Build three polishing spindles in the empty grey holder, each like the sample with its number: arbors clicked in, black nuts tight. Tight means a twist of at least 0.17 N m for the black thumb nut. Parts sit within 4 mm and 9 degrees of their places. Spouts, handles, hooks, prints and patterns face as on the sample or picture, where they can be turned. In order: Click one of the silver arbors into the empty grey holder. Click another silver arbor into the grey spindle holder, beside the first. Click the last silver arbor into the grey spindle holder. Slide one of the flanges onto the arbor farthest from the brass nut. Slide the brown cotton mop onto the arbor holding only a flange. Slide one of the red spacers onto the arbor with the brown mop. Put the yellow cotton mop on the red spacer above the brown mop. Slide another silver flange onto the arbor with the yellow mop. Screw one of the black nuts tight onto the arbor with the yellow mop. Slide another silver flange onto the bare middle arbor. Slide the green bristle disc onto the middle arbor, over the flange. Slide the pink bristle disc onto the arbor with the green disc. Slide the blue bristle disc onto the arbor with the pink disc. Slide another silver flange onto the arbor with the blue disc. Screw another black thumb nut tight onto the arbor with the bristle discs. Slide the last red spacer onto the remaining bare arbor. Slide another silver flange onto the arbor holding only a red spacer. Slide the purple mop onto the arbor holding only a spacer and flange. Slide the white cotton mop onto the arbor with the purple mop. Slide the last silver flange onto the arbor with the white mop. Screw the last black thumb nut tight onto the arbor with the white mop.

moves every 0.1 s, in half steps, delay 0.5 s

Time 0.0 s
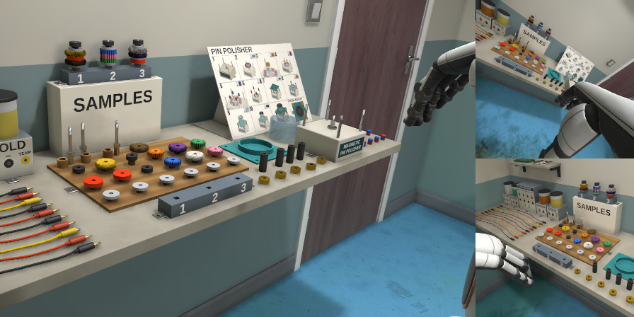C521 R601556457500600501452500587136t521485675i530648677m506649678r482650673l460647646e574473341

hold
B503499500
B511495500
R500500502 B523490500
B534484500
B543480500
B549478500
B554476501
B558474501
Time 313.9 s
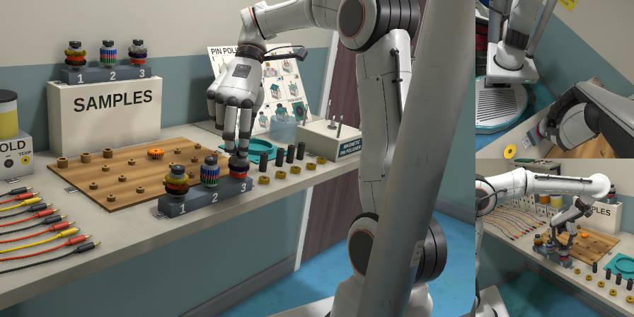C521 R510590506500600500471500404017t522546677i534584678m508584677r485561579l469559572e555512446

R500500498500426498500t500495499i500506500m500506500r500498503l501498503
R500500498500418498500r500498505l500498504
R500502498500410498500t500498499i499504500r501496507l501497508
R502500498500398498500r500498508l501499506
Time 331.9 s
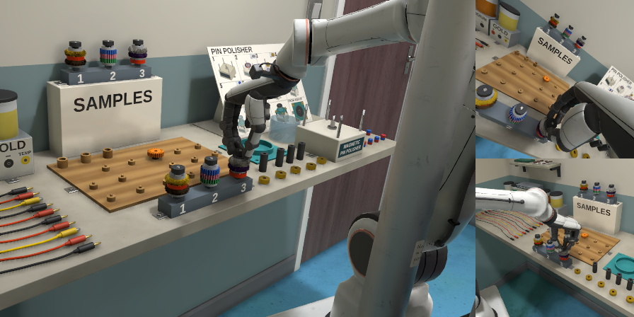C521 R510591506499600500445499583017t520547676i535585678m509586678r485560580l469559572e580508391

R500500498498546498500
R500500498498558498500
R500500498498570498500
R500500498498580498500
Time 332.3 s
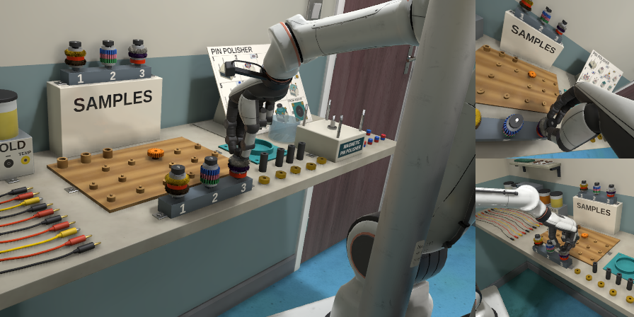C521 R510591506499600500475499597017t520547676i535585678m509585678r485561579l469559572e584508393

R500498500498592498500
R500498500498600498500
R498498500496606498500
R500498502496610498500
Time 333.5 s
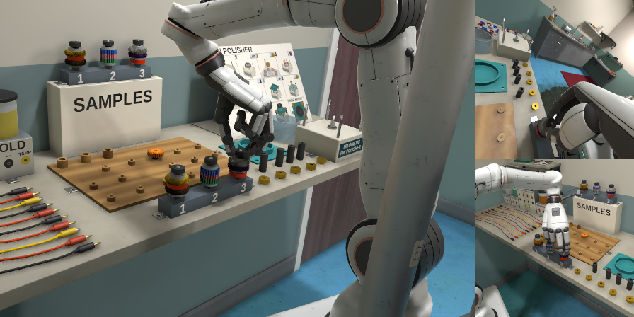C521 R510592505500600501598500481017t522547676i535585678m508584677r485561579l469559572e548510434

R506498501500592502500t504535486i496481493
R506498501500590502500
R506498499502582502500
R506498499502566502500
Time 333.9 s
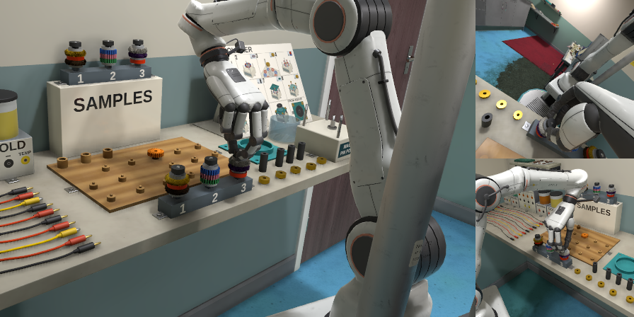C521 R509592506501600501554500416017t522546676i535585678m508584677r485561579l469559572e545515447

R504498498502546502500
R504496498502524502500t509536486
R504496498502506502500
hold
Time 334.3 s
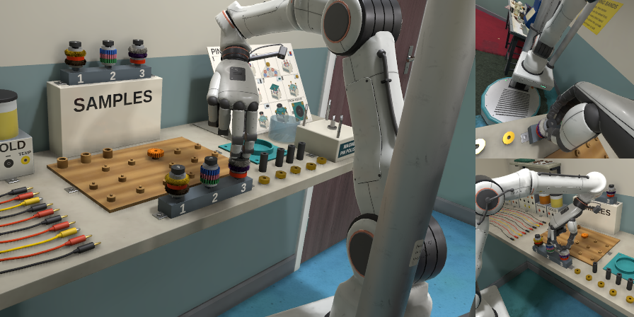C521 R510592506501600500491500400016t519546676i535583678m508584678r485561579l469559572e552514448

hold
R504498498502494500500t505522493i497489496m500489495
R504498496502488500500t501504499i499498499m500498499
R502498496500480498500t500499500i500501500m500501500
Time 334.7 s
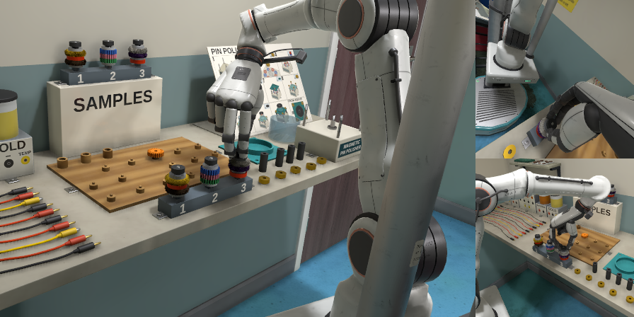C521 R510592506500600500470500405016t519546676i535584678m508584678r485561579l469559572e555512446

R502498498500472498500t500499500i500501500m500502500
R502498498500456500500t500499500i500502500m500503500
R502498498500440500500t500498500i500502500m500503500
R500498498500426498500t500496500i500506500m500505500r500499502l501498503
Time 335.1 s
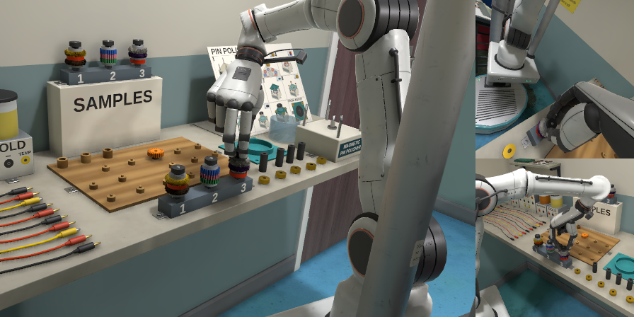C521 R510592506499600500474500403018t519545676i534584678m509584678r485561579l469559572e555512446

R500500498500418498500t501497500m500505500r500499505l500499505
R500500498500406498500t502499500i499504500r501496507l501496505
R500500498500396498500r500498508l501498507
R500498496500390498500r500500506l500500505
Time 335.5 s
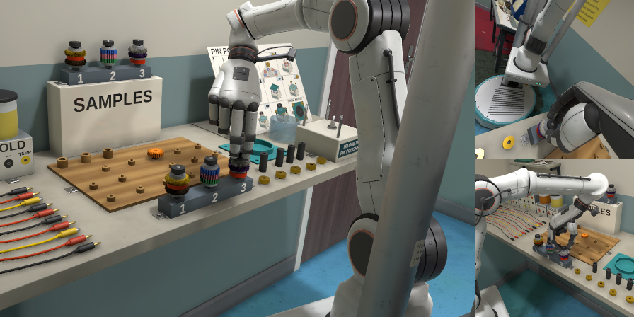C521 R510592506499600500506500400023t519543677i535587678m508587678r485561579l469559572e551514448

R502498496500388498500r500500506l501500505
R502498498502390498500r500500503
R502498498502388498500r500500503l501500502
R502496498502390498500r500500501l500500501
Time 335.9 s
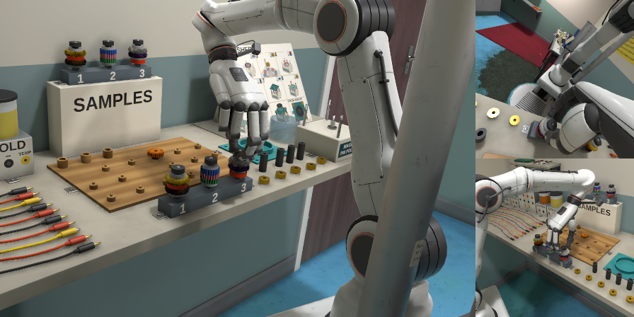C521 R510592506498600500568501427031t521540677i534592678m509592678r486557587l469555579e545514444

R504496498502390500500
R504496498502392500500
R502498498502394500500
R502498498502396502500
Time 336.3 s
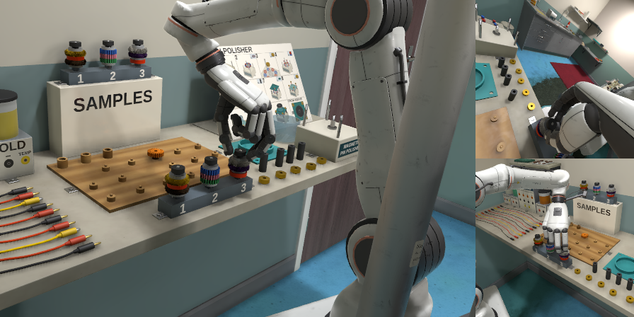C521 R510592506499600499600501503031t521540677i534592678m509592678r486558593l470555584e551508430

R502498498502398502500
R502496498502406504500
R502498498502424504500
R502498500502440504500
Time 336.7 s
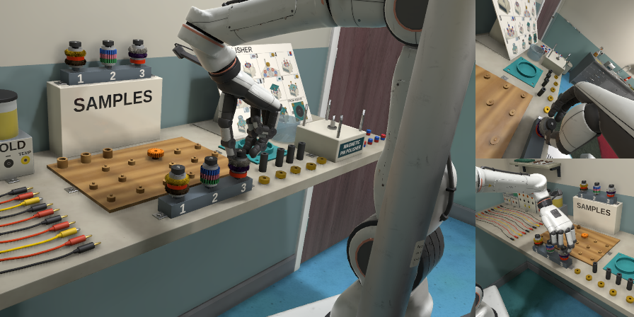C521 R510592506501600499566500575031t521540677i534592678m509592678r486557593l469555584e568504413

R500498500502446504500
R502498500502448502500
R502496500502452502500
R502498502502456504500
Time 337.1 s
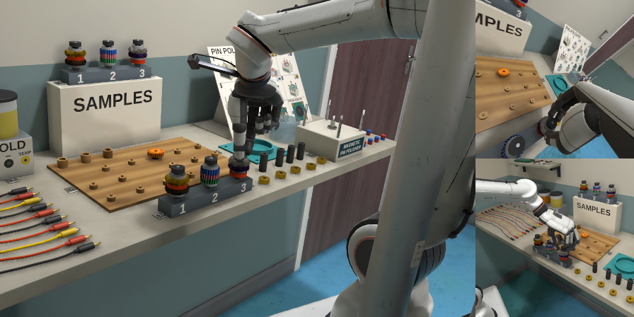C521 R510592506501600499504501600031t521540677i534592678m509592678r486557593l469555584e582506399

R502498502500458504500
R502498502500458502500
R500498502500458502500
R502498500500456502500
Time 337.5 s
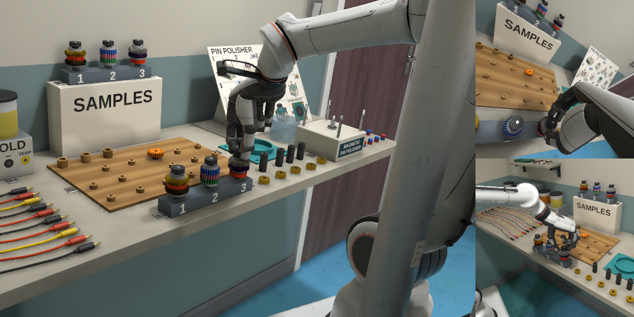C521 R510592505501600500465501594031t521540677i534592678m509592678r486557593l469555584e583508393

R502498502500454504500
R500498502500452504500
R500500502498454502500
R500498502498452502500
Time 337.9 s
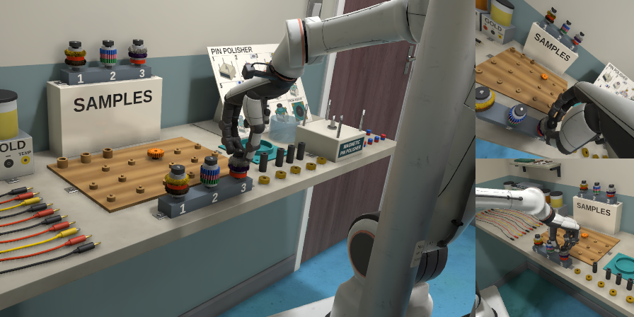C521 R510592506501600500437501577031t521540677i534592678m509592678r486557593l469555584e579507393

R502498502498442502500
R502500500500432502500
R500500502498426502500
R500500502498420500500
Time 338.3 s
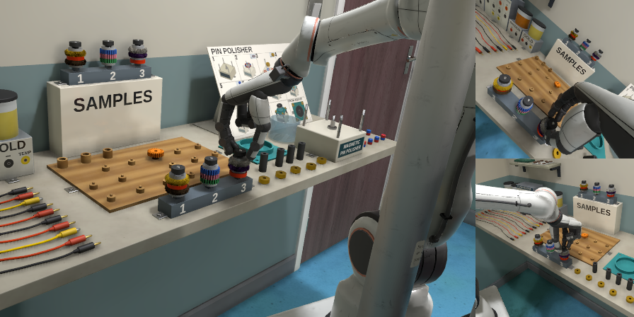C521 R510591506500600501413500550031t521540677i534592678m509592678r486557593l469555584e574506398

R500500502498412500500
R500500500496408500500
R500500500496402498500
R500500500496412498500
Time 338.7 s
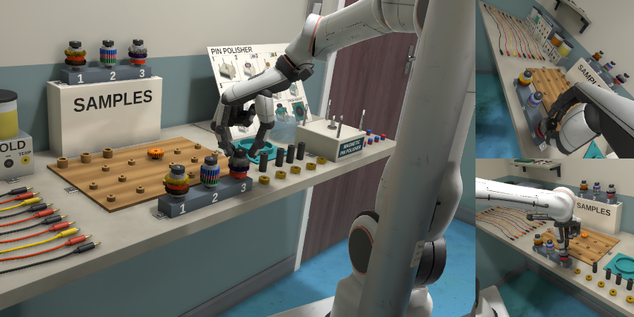C521 R510591506500600502400499503031t521540677i534592678m509592678r486557593l469555584e569504412

R500500500496428498500
R500500500496456498500
hold
hold
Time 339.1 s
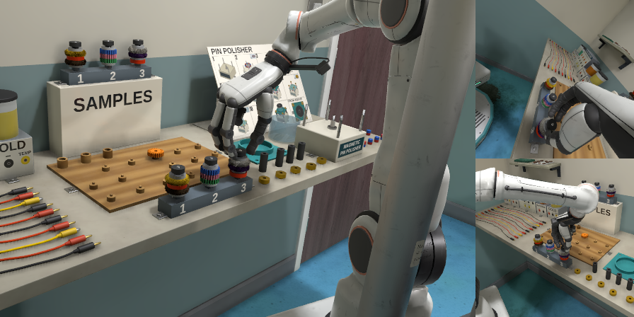C521 R510591506499600502421500439031t521540677i534592678m509592678r486557593l469555584e563507433

R502500498498500498500
hold
Rt500501500
R502498498500504500500t500505500i500495500m500496500
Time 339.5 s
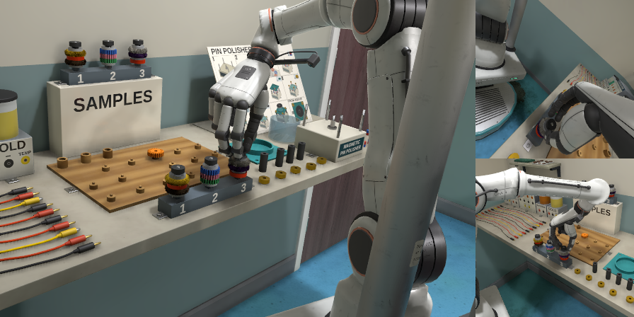C521 R510591506499600501448500415031t521540677i534592678m509592678r486557593l469555584e559510442

R502498498500510500500
R502498498502514500500t500505500i500495500m500496500
R502498498502514500500t501499500i500495500m500496500
R502498498500516500500i500495500m500496500
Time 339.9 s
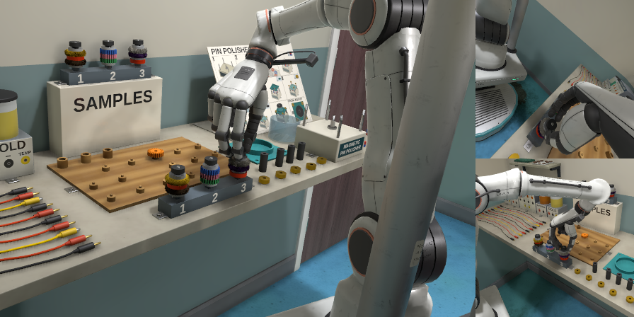C521 R510591506500600500448500415030t521541677i534592678m509592678r486557593l469555584e558510442

R502498498500522500500i500495500m500496500
R502498498500536500500i500500499m500495500
R502500498502552500500t500502500i500498500m501500500
R502500500502570500500t501517496i498492498m500494497r500500498l501500498
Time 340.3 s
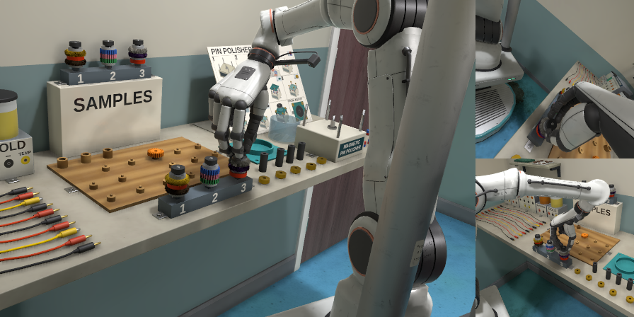C521 R510591506500600500440500420022t521544677i534586678m508587678r486557593l469555584e559509440

R504498500502586502500t503530490i497485495m499488493r500500496l501501496
R504498498502592502500t504537486i496482493m499482491r500500496
R504498498504588500500t504535486r500500496l501501496
R504498498504580500500t505535487i496481493m499480491r500500496l501501497
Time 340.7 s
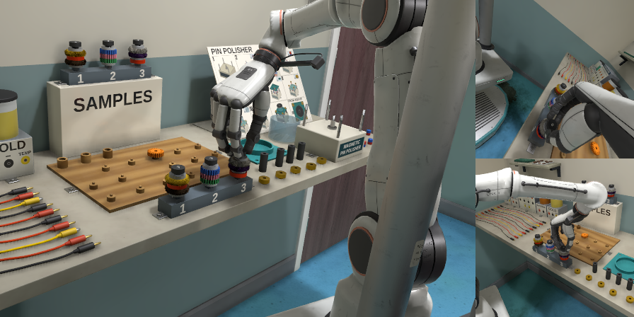C521 R510592506501600500421500438021t521542677i534584678m509585678r486557593l469555584e562507434

R504498498504572500500r500501496l501501497
R504498498504564498500r500501496l500501497
R504500498504558498500
R504500498502556498500r499501496l500501497
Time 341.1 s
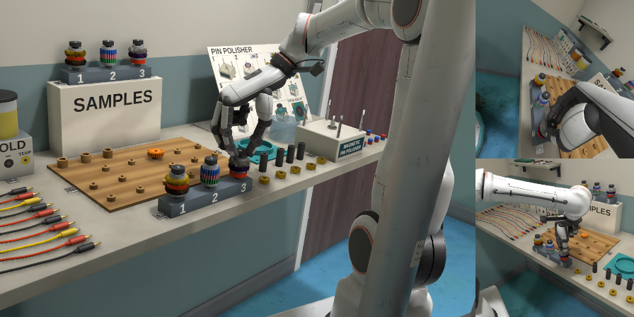C521 R510592506500600499400500499017t521546676i534582678m509586678r486557589l470556580e569504415

R504500498502552498500
R504500498502546496500i497480492r499501497l500501497
R504500498500544496500
R504500498500542498500i496480492r500502498
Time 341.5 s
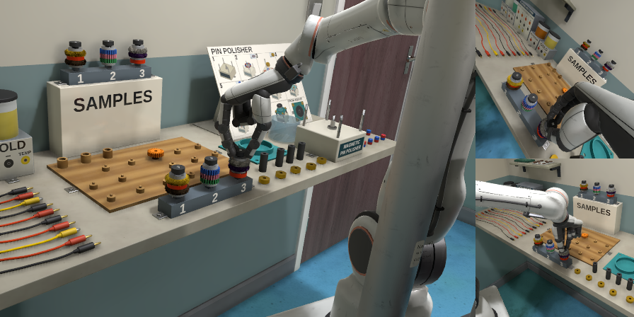C521 R510591506499600499412499548016t521547676i533583678m508585678r486558584l470558576e574505400

R502500498500542498500
R502500496500544498500
R502500498498546498500
R504500498498544496500
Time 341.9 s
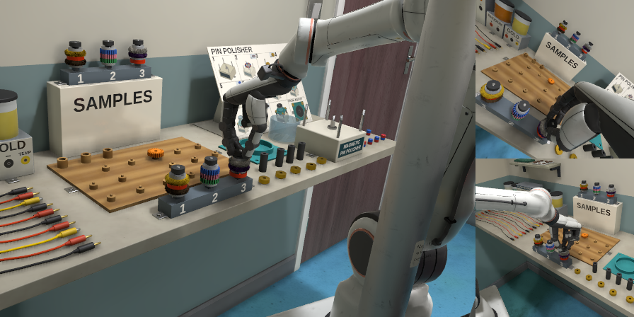C521 R510591506499600500435499576016t521547676i535582678m508585678r486559581l469559573e579507392

R504500498498544496500
R502500498498546498500
R502500498498554498500
R504500498498566496500
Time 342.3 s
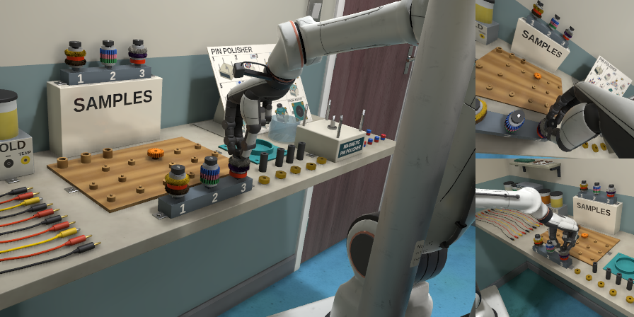C521 R510591506498600501464499593016t521547676i535582678m508585678r486560580l469559572e583508392

R504500498498576496500
R502500498498586498500
R502498498496598498500
R502498498496606498500
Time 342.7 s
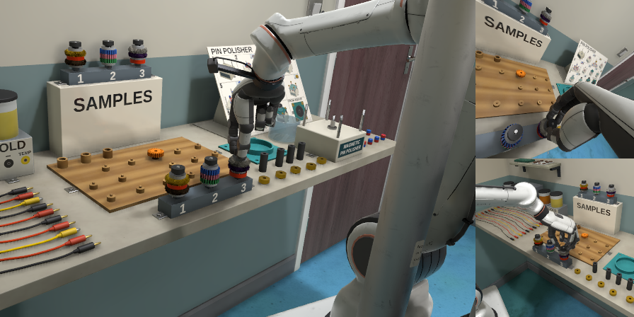C521 R510591506498600501499499600016t521547676i535582678m508585678r486560580l469559572e584507396

R504498498496610498500
R504498496496608500500
R502498496496612500500
R502498496496610500500
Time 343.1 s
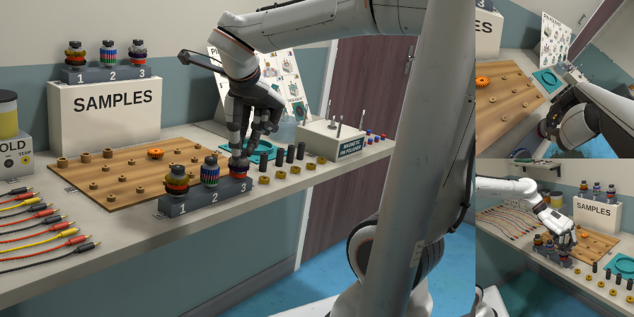C521 R510591506499600502559499581016t521547676i535582678m508585678r486560580l469559572e572504410

R502498496496610502500t507531489i495483493m500482491r500501499
R502498496496612504500t509535487i495481492m500480490
R503498494498612504500m499479489
R501498494498608504500t512535487
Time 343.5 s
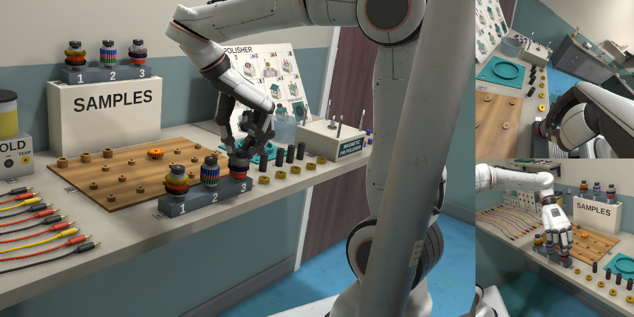C521 R510592506500600502600500510016t519546676i535581678m508585679r486560580l469559572e552507428

R501498494498598504500
R499498494498594504500
R497498494500592504500t518535487i496483493m498477489
R496498496500586504500
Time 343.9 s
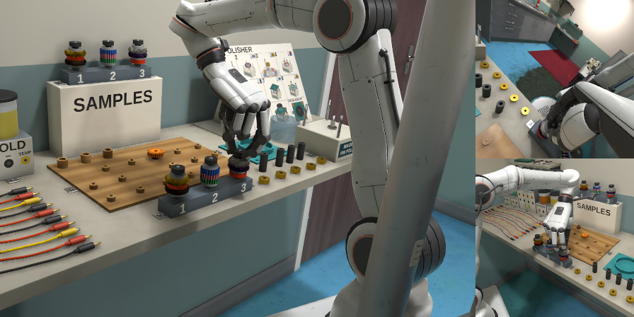C521 R510592507501600502574500433016t515546676i534581678m510587679r486561579l469559572e545514443

R496498496501560506500t522535486m497476488
R496496496501532506500
R494496495502520504500t524535487m497475488
R494496497504518504500
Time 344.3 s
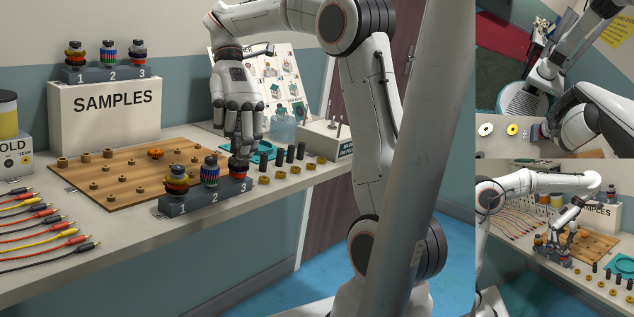C521 R511592506502600500512500401015t511547675i534579677m510588679r486561579l469559572e549515449

R494496495504518504500
R500498498500496500500
hold
hold
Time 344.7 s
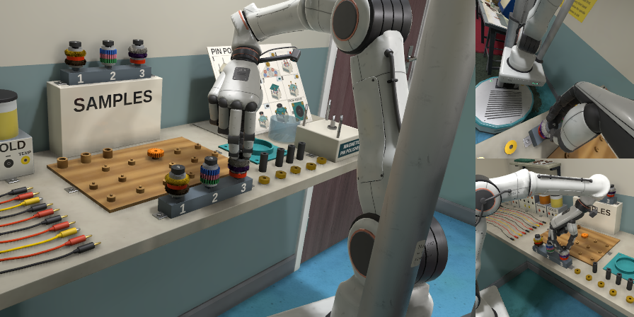C521 R511592506501600499481499402014t514548675i534578677m508587679r486561579l469559572e553513448

R500498498502500500500
hold
R500498498502498500500t512523493i497489496m500484493
R500498498502494500500t503505499i499497499m500496499
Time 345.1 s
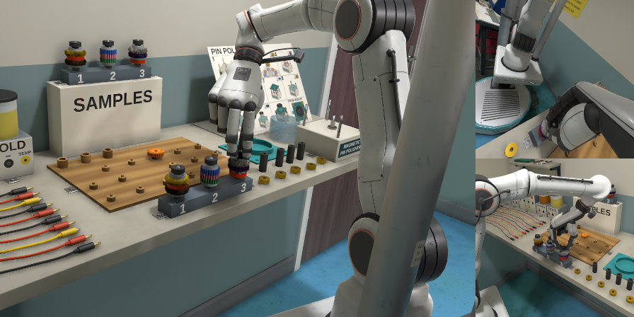C521 R511592506502600498480499402014t518547676i534579677m507587679r486561579l469559572e553513448

R500498498502488500500t500499500i500501500m500501500
R500498498500480502500t500499500i500501500m500502500
R498500498500468502500t501498500i500502500m500502500
R498500496500452500500t501498500i499502500m500502500
R500498496500436500500t501494500i500509500m500506500r500499502l500499502
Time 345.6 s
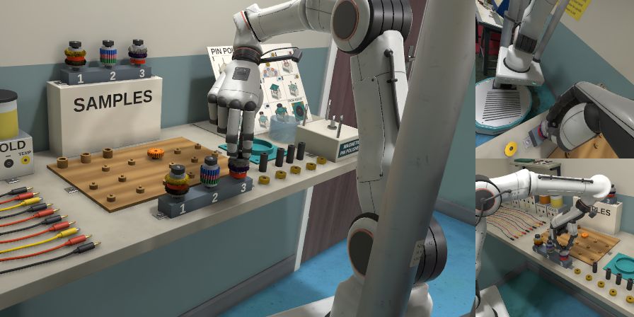C521 R511592506502600498481499402015t519547676i535579677m507587679r486561579l469559572e553514448

R500498496500422502500t501494500i500511500m501503499r500495505l501496504
R500500496498414502500t502496500i499509500m502501499r500497508l501497507
R502500496498404500500t502500500i499503500r500499505l501499504
R502500496500394500500t501502500r500500503l501500503
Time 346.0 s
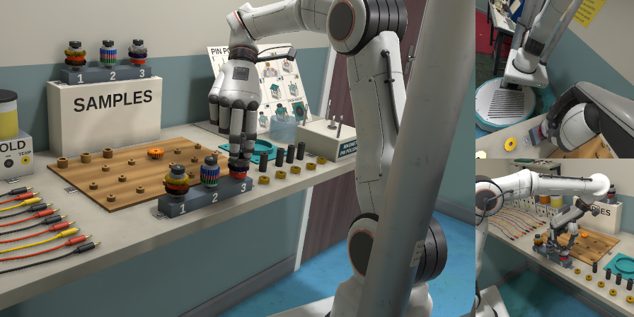C521 R511592506501600499499499400020t519544676i535582678m507589679r486561579l469559572e550515449

R502498496500388500500r500500503l501500502
R504496496498386500500l500500502
R504496498498386498500r500500503l500500502
R504496498500386500500r500500503l500500502
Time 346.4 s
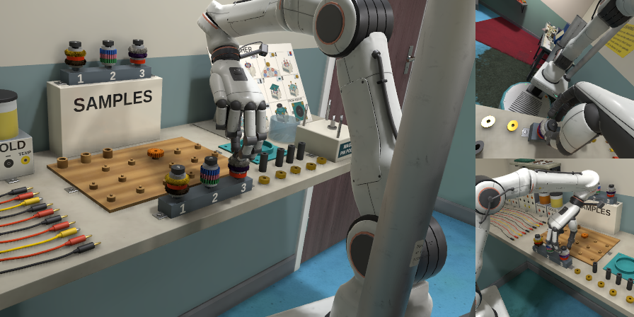C521 R510592506500600499555499416033t520539676i534593678m508593678r486557586l469556578e545515446

R502496496500388502500r500500503l501500502
R505496494498386502500r500500503l501500503
R504498496500390502500
R502498496500392502500
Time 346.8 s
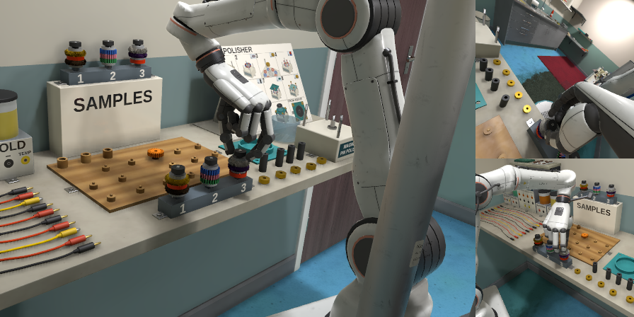C521 R511592506501600498599499484031t521540676i534592678m509593678r486557589l469556580e549509433

R502498496500400502500
R502498496502410504500
R502498498502414504500
R502498498502424504500
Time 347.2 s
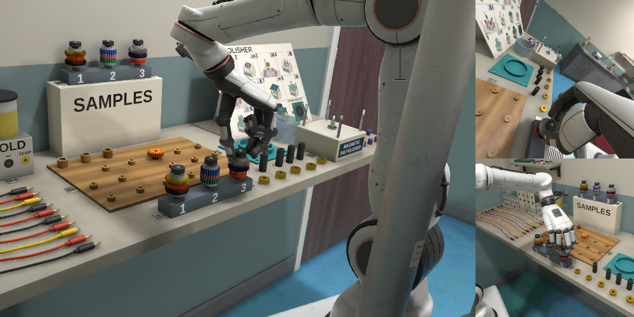C521 R511592506502600498578500563031t521540677i534592678m509593678r486557593l470556584e566504415

R502498498502438504500
R502498498502444504500
R502498498502450502500
R502498500502458502500
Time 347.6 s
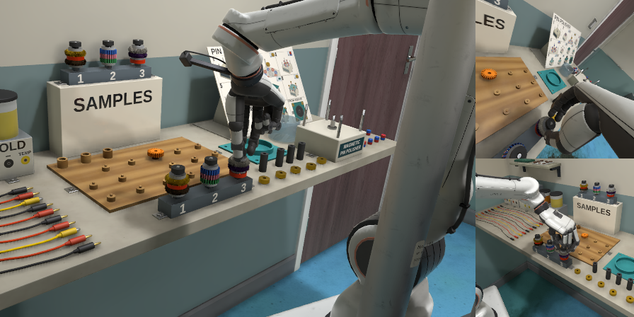C521 R511592506502600497517502598031t521540676i534592678m509593678r486557594l470556584e581506401

R502498500502474502500
hold
hold
hold
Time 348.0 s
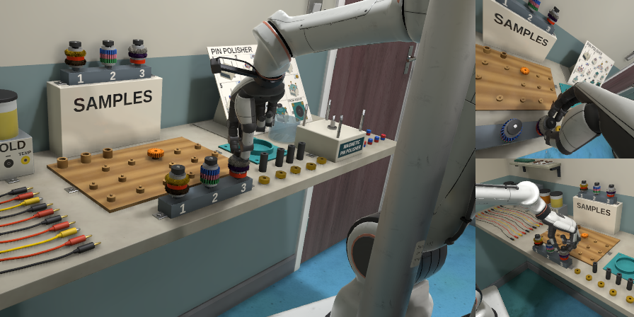C521 R511592506502600498472503596031t521540676i534592678m509593678r486557594l470556584e582507394

R502500500t500502500i500498500m500496499
Rt500505500i500496500m500494499
Ri500496500m500495500
Rt500504500i500499500m500496500
